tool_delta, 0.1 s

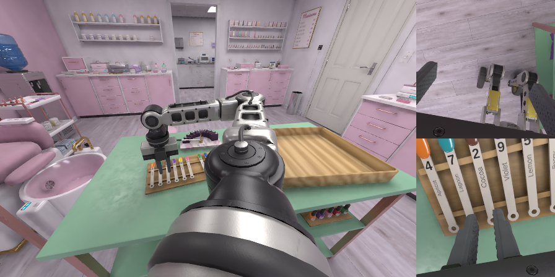R -160 365 383, 0 100 0, 96 0 29, 19. L -451 76 -243, 0 100 0, 25 0 97, 110. Base. Head -76 31. Camera 429, 0 52 86, 100 0 0

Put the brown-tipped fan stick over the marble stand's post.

R510504515500500500499 L500500500 B500500500 E501500
